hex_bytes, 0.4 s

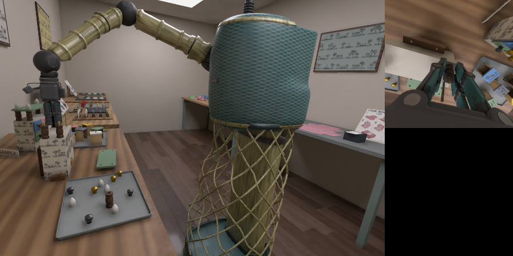R -568 208 818, 0 100 1, -42 -1 91, 23. Base. Camera 394, 2 25 97, 100 -6 0

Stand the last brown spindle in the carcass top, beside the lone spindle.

8027FB7D4800800800B18800800800
